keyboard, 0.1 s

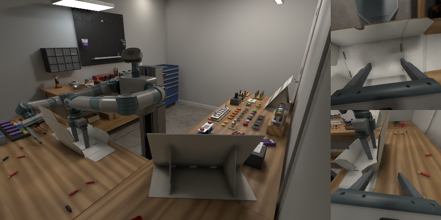R -724 524 926, 72 57 -39, -57 17 -80, 89. L -514 554 900, 0 100 0, 82 0 -58, 108. Base. Camera 569, 0 36 93, 100 1 0

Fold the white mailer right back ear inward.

R> d10 r1
